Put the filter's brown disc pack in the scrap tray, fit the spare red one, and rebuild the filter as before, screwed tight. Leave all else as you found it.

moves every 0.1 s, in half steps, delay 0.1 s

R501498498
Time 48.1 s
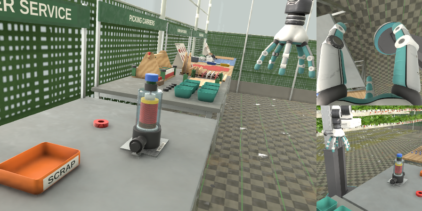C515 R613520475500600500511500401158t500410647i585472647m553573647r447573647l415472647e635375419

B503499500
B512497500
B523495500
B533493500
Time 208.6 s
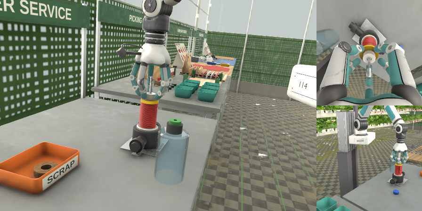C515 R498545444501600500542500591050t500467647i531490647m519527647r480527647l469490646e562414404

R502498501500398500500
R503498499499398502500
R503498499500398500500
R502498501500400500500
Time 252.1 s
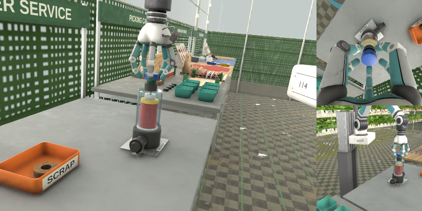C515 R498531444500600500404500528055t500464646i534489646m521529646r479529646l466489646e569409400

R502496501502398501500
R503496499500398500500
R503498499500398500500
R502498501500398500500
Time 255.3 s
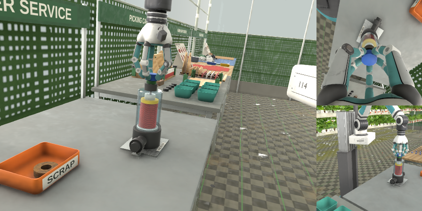C515 R498531444500600500434500575034t500475645i523492646m514520646r485521645l476492646e569408400

R502492501500604500500i475511484m482478484r514476485l528507483
R502492501500604500500
R502492501499604502500
R504492501499604502500
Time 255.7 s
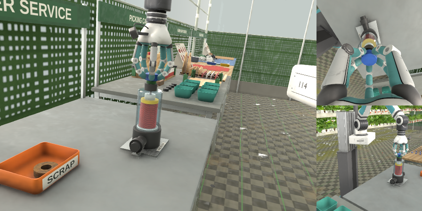C515 R498531444500600500508500600034t500475645i523492646m514520646r485520645l476492646e569409400

R504492500500604500500
R503494499500604500500
R503494499500604500500t500511495i485506493m491487493r509486493l517505492
R503492499500604500500t500501500i499500500m499499500r501498500l502500500
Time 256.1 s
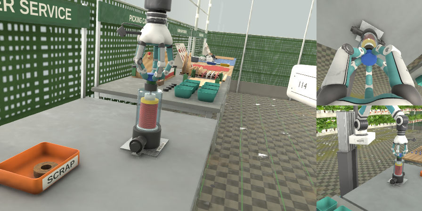C515 R498531444500600500577500564034t500475645i523492646m513521646r484520645l476491646e569409400

R503494499500602500500t500499500i501500500m501500500r500501500l499500500
R503496499500602500500m500500499
R503496499500592500500t500500499i500500499m500500499r500500499
R503498499502552501500t500500499i500500499r499500499l500500499
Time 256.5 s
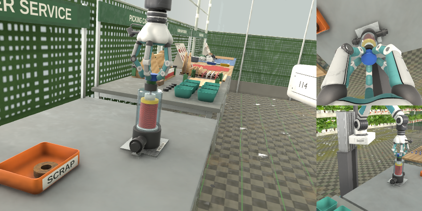C515 R498531444500600500600500490039t500472646i525491647m515522647r483522646l473491647e569409400

Rt500496499i503499499m501503499r497502499l497498499
Rt500491500i509498500m505508500r495506500l492497499
Rm506509500r495507501l492497500
Rt500496501m505505500r498505501l495499500
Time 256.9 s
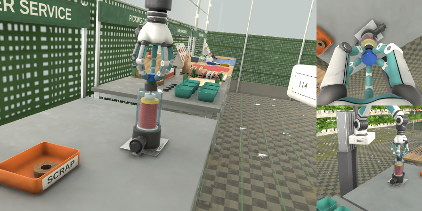C515 R498531444500600500595500468045t500468645i528490646m517525646r481524645l471490646e569408400

R502498501500502500500
hold
R503498499500482500500
R503498499500440500500
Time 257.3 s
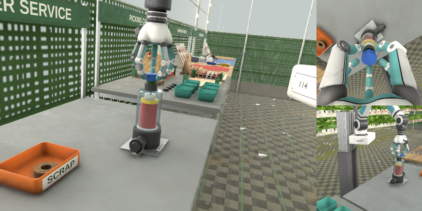C515 R498530444500600500594500467056t500464646i534489646m521530646r479529646l466489646e569408400

R503498499500410500500
R503498499500400500500
R503498499500398500500
R502498501500398500500
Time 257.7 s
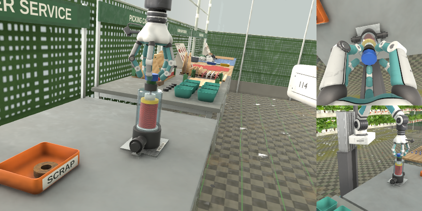C515 R498531444500600500597500525056t500464646i534489646m521530646r479529646l466489646e569408400

R502498501500398500500
R502498501500398500500
R503498499500398500500
R503498499500398500500
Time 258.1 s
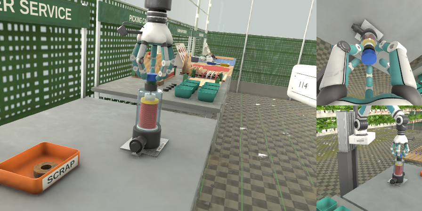C515 R498531444500600501550500586056t500464646i534489646m521530646r479529646l466489646e569408400

R503498499500398500500
R502498501500398500500
R502498501500398500500
R503498499500398500500
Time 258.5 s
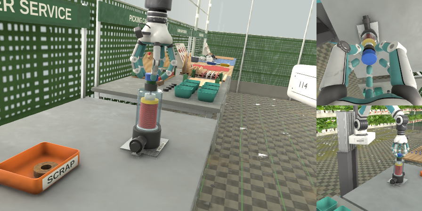C515 R498531444500600500474500597056t500464646i534489646m521530646r479529646l466489646e569408400

R503498499500398500500
R503498499500398500500
R502498501500398500500
R502498501500398500500
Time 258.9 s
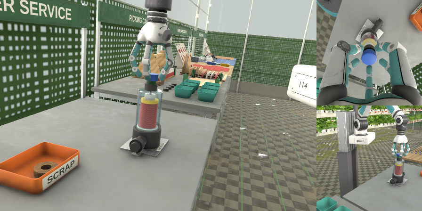C515 R498531444500600500414500550056t500464646i534489646m521530646r479529646l466489646e569408400

R503498499500398500500
R503498499502398501500
R503498499502398501500
R503498499500398500500
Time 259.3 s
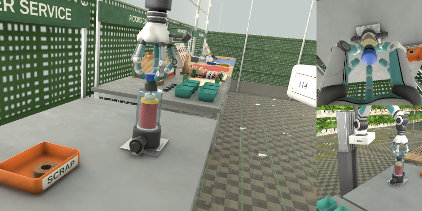C515 R498531444499600500403499474056t500464646i535489646m521530646r479529646l466489646e569408400

R502498501500400500500
R502498501500400500500
R503498499500398500500
R503498499502398501500
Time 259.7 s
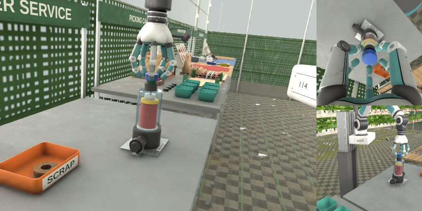C515 R498531444500600500449500414056t500464646i535489646m521530646r479529646l466489646e569408400

R502498501502398501500t500503500i498501500m499499500r501498500l502501500
R502498501500398500500t500506500i495502500m497496500r503495500l505502500
R503498499500398500500t500509500i491503500m495493500r505492500l508503500
R503498499500398500500t500511500i489503500m494491500r507491500l511503500
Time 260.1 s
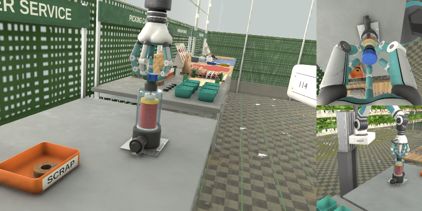C515 R498531444500600500525500403052t500467646i533489646m521529646r480528646l467489646e569409400

R503498499500418500500t500507500i489503500m494491500r506491500l510503500
R503498499500460500500t500499500i496501500m498497500r501498500l504501500
R504498500500512500500t500504498i495501498m497496498r504495497l504502498
R502500501499562502500t500513493i484505491m491487492r511486490l515505491
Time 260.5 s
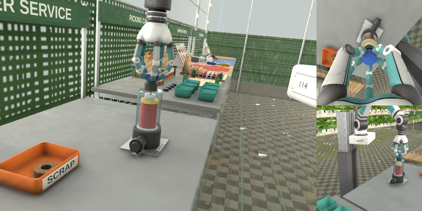C515 R498530444500600500573500432038t500473647i526492648m516522647r484522648l475491648e569408400

R502498501499594502500t500521489i475509484m485480486r517478484l526508484
R502496501500604500500t500522488i473510482m483478483r518475482l528508482
R502496501500604500500
R503494499500604500500m484478485l526508484
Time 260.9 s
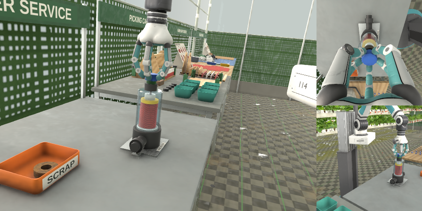C515 R498531444500600500520500402035t500475646i524492646m515521645r485521646l476493646e569409400

R503494499500604500500i474509484r516477483
R503494499500604500500m485478485
R503494499500604500500
R503494499500604500500
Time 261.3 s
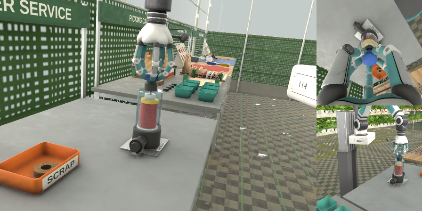C515 R498531444500600500444500417034t500475646i524492646m515521645r485520646l476492645e569409400

R502494501500604500500
R502494501500604500500
R502494501502604501500
R502494501502604501500
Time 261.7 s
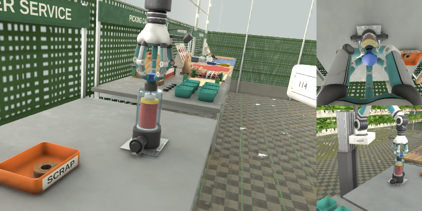C515 R498531444500600500402500482034t500475646i524492646m515521645r486520646l476493645e568409400

R502494501499604502500
R502494501499604502500
R502494501500604500500
R500494500500602500500
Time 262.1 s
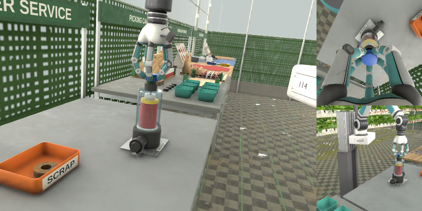C515 R498531444500600500419500558034t500475646i524492646m515521645r486520646l477493645e569409400

R502494501500602500500t500520489i474510483r515476483l526507484
R502494501500604500500
R502494501500604500500
R502494501500604500500
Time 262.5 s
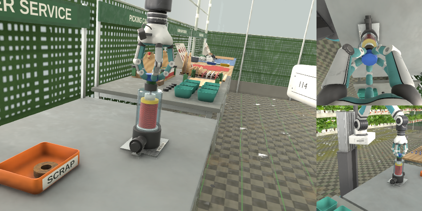C515 R498531444500600500484500599034t500475646i524492646m515521645r485520646l477492645e569409400

R502494501500604500500
R502494501500604500500
R502494501500604500500
R502494501500604500500t500514494i482507491m490485492r511484491l518505491
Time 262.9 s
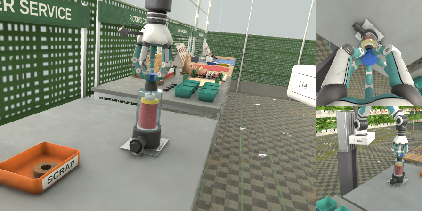C515 R498531444500600500560500580034t500475646i524492646m515521645r485520646l477492645e569409400

R502494501500604500500t500503498i496502498m498496498r503496498l504501498
R502494501500604500500t500499500i501500500m501500500r500501500l499500500
R502494501500604500500
R502496501500596500500t500500499m500500499r500500499
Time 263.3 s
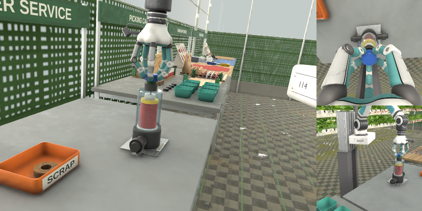C515 R498531444500600500599500513037t500473646i525491646m516522646r484521647l474491646e569409400

R503498499500560500500t500500499i500500499m500500499l501500499
Rt500497499i503499499m502503499r498501499l498498499
Rt500492500i509498499m505507500r495506499l493497499
R502496501500500500500t500491501i509498500m505507501r494508500l491496500
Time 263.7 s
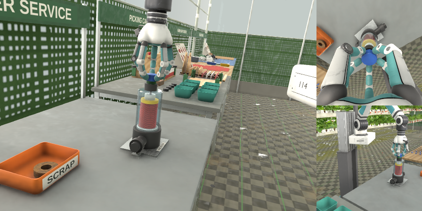C515 R498531444500600500595500467041t500472646i526491646m517523645r483523646l473492646e569409400

Rt500494501i506498501m503505502r496506501l494498501
Rm501501501r499503501
hold
R503498499500492500500
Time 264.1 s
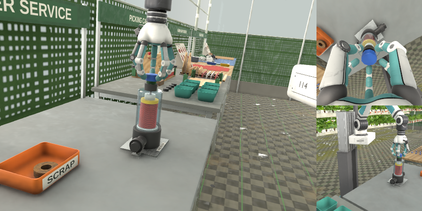C515 R498531444500600500595500467057t500464646i534489646m521530647r478530647l466488646e569409400

R503498499500456500500r500499500
R503498499500416500500
R503498499500400500500
R503498499500400500500
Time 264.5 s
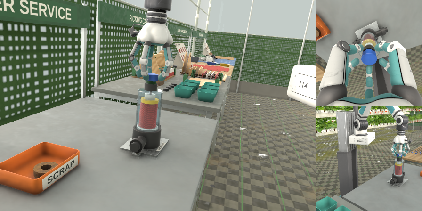C515 R498531444500600500600500500056t500464646i534488646m521529646r479529647l466488647e569409400

R503498499500398500500
R502498501500398500500
R502498501500398500500
R502498501500398500500
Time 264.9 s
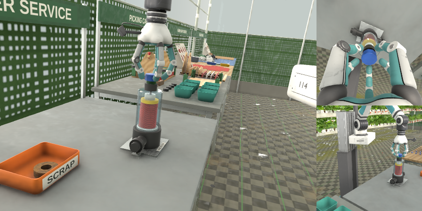C515 R498531444500600500571500571056t500464646i534488646m521529646r479529647l466488647e569409400

R503498499499400502500
R503498499499400502500
R504498500500398500500
R504498501500398500500
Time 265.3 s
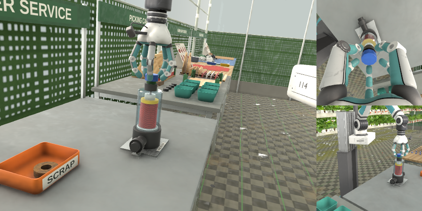C515 R498531444499600500501500600056t500464646i534488646m521529646r479529647l466488647e569408400

R502498501500398500500
R503498499500398500500
R503498499500398500500
R503498499502398501500
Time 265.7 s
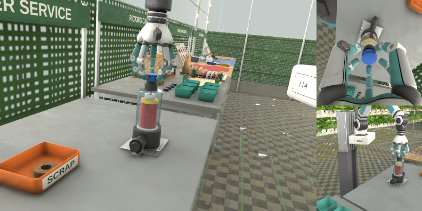C515 R498531444500600500430500571056t500464646i534488646m521529646r479529647l466488647e569408400

R502498501502400501500
R503498499500400500500
R503498499500398500500t500502500i498501500m499498500r502498500l502501500
R502498501500398500500t500506500i495502500m497495500r504495500l505502500
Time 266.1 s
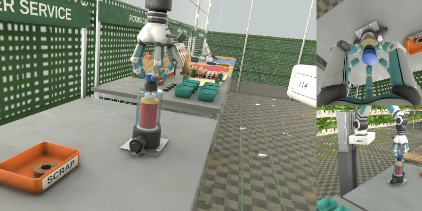C515 R498531444500600500400500502056t500464646i534488646m521529646r479529647l466488647e569408400

R502498501500398500500t500509500i492503500m495493500r506493500l508503500
R503498499500398500500t500511500i490504500m493491500r507491500l511504500
R503498499502406501500i492503500r503496500
R503498499502444501500t500505498i492503497m495494497r505493497l508503497
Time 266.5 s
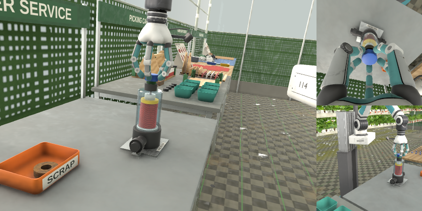C515 R498531444500600500428500430040t500472647i528491647m517523647r483523647l472491647e569409400

R503498499500490500500t500512494i483505491m490485490r512484490l516505491
R502500501500542500500t500519488i474508483m484476482r518476482l526508483
R502498501500584500500t500519489i474508484r518477482l527508483
R502494501500600500500l525507484
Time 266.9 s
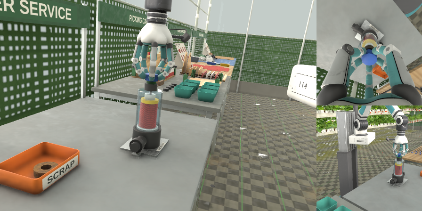C515 R498531444500600500436500423035t500475646i524492646m515521646r485521646l476493646e569409400

R502494501499600502500r516478484l525506485
R503494499499580502500m483479484l525505485
R503492499500552500500
R503492499500538500500
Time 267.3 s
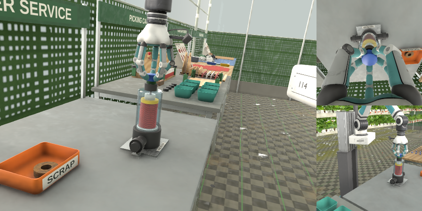C515 R498532444500600500401500483034t500475645i524492645m516520645r486520646l476494645e569409400

R503494499502534501500
R502494501502534501500
R502492501499534502500i475509485r515478484l525504486
R502492501499534502500
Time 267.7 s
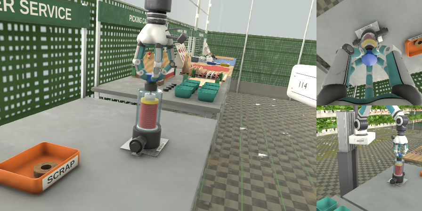C515 R498532444500600500401500511034t500475645i524492645m516520645r486520646l476493645e568409400

R502494501500532500500
R503494499502532501500
R503492499502534501500
R502492501500534500500
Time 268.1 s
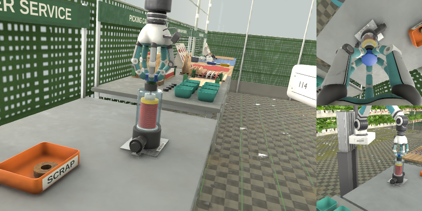C515 R498532444500600500407500536034t500475645i524492645m515520645r486520646l476493645e568409400

R502494501500534500500
R502492501502534501500m482480485l525503486
R502492501502534501500
R502494501500534500500
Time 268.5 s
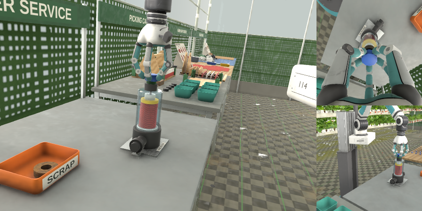C515 R498532444500600500419500559034t500475645i525492645m515520645r485520646l476493645e568409400

R502492501500534500500
R502492501500534500500
R503494499502534501500
R503492499502534501500
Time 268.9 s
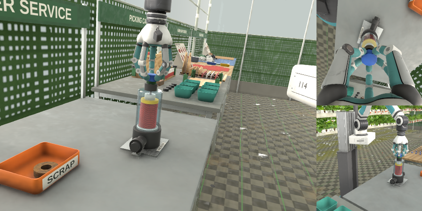C515 R498532444500600499438501578034t500475646i524492645m515520645r485519646l476492645e568409401

R502492501500540500500
R502494501500546500500
R502492501502538501500
R503492499502524501500
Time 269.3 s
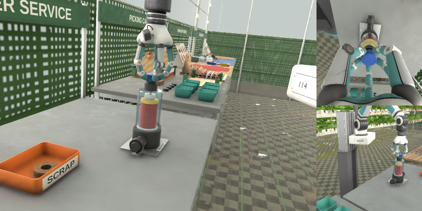C515 R498532444500600500464500593033t500475646i524492645m514520645r485519646l476492645e568409401

R503492499500518500500i475508485m484480485r517480484
R502492501500518500500
R502492501500518500500
R503492499502518501500
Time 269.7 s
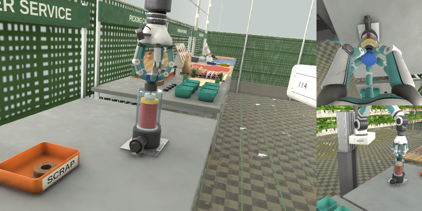C515 R498532444500600500481500598033t500475646i524492645m515520645r485519646l476492645e568409401

R503492499502530501500
R502492501500544500500
R502492501500550500500
R503492499500550500500
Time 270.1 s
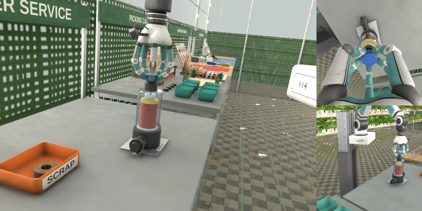C515 R498532444500600500504500600033t500475646i524492645m515520645r485520646l476492645e568409401

R503492499500540500500
R502492501502526501500r516479485l526502486
R502492501502518501500
R502492501500518500500
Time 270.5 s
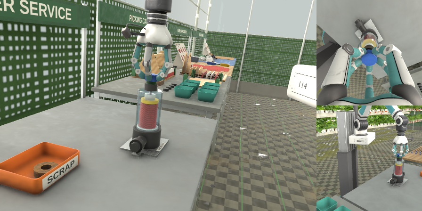C515 R498532444500600500533500594033t500475646i524491645m515519645r486520645l476493645e569409400

R502492501500518500500
R502492501500518500500
R501492498500518500500t500519489l526501486
R503498499500500500500
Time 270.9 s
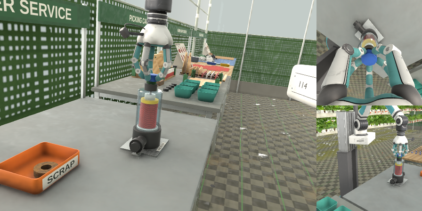C515 R498532444500600500545501589033t500475646i524491645m515519645r486520645l476493645e568409401

hold
hold
R503498499500500500500
hold
Rm483481485l526500486
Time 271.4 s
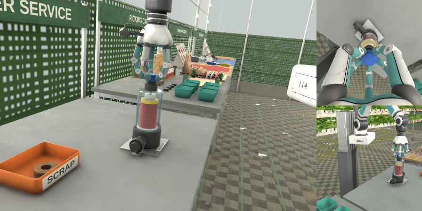C515 R498532444500600499544501590033t500475645i524492645m515520645r486519645l476492645e568409401

R503498499500510500500
R503498499501524498500
R503498499501530498500
R502498501500532500500
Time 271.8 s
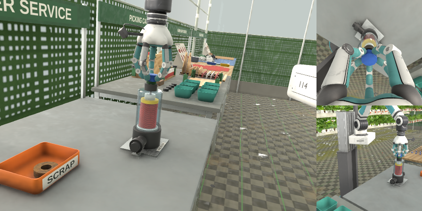C515 R498532444500600500554500584033t500475645i524491645m516519645r486520645l476492645e568409401

R502498501502526501500
R502498501502518501500i476510485m481482485r514479485l527499486
R502498501500514500500
R502496501500512500500
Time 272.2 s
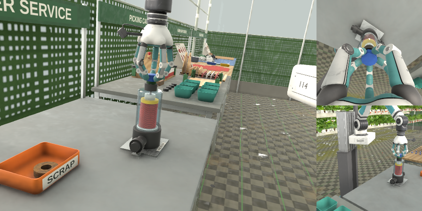C515 R498532444500600500567500575033t500475645i524490645m516519645r487520645l476493645e568409400

R502496501500512500500
R502498501500512500500i476512485m480483485r513478486l527497486
R502498501500510500500
R503498499500498500500
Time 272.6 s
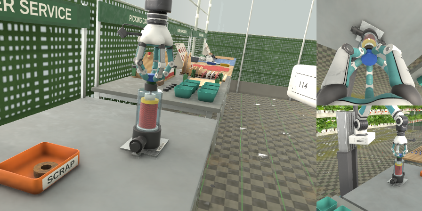C515 R498532444500600500572500570033t500475645i524491645m516519645r487520645l476492645e568409401

hold
hold
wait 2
R502498501500500500500t500513493i483508491m487488491r509485491l517502491
Rt500503499i496502499m497497499r502496499l505500499
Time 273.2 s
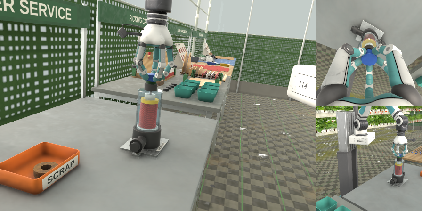C515 R498532444500600500570500572033t500475645i524491645m515519645r486519645l476492645e568409401

R503498499502500501500t500499500i501500500m501500500r500501500l500499500
R503498499502498501500l500499500
R503500499500498500500t500500499m500500499r500500499
R502498501500498500500t500501499m499499499
